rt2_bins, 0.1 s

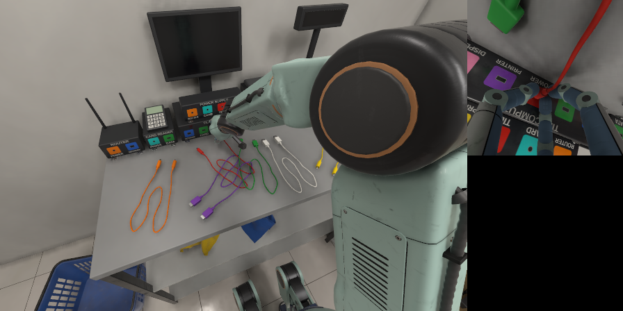R 629 42 37, 70 0 -71, 0 100 0, 12, tips 0 -18 147, 11 7 147, -9 6 147. Base. Head -21 47. Camera 90 182 490, 64 -24 -73, -35 -94 0

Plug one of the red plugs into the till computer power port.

0 128 128 128 128 128 128 249 128 134 125 122 125 124 132 126 124 128 128 128 128 128
